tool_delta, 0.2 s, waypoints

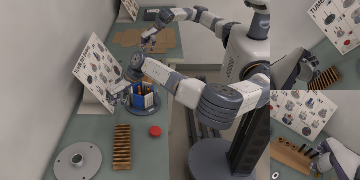R 46 620 1143, -1 100 -9, -100 0 9, 16, tips 15 25 124, 15 69 126, 7 43 74, -10 40 66, -21 39 59. L -99 597 649, -1 100 -9, 100 1 -2, 17, tips 15 -31 124, 24 -62 125, 6 -63 125, -10 -40 66, -21 -39 60. Base. Camera 771, -3 63 77, 100 5 0

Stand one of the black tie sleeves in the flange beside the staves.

R516519507499503500499t500500500i500500500m500500500r500501500l500501499 L441485505500502503499t500500500i500500500m500501500r500500500l500500499 B500500500
